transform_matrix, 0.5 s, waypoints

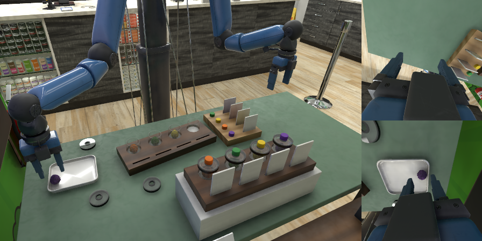R 345 -625 919, 0 0 -100, -6 -100 0, 46. L 455 297 1012, 0 0 -100, 0 -100 0, 94. Base. Camera 1001 -597 1466, -68 47 -56, 56 83 1
right matrix: 0.998 -0.061 0.002 0.345 -0.061 -0.998 0.001 -0.625 0.002 -0.001 -1.000 0.919; gripper: 0.046
left matrix: 1.000 -0.001 0.000 0.455 -0.001 -1.000 0.000 0.297 0.000 0.000 -1.000 1.012; gripper: 0.094
base: 0.000 0.000 0.000

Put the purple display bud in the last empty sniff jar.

right matrix: 0.998 -0.060 0.002 0.346 -0.060 -0.998 0.000 -0.626 0.002 0.000 -1.000 0.889
left matrix: 1.000 -0.001 0.000 0.455 -0.001 -1.000 0.000 0.296 0.000 0.000 -1.000 1.012
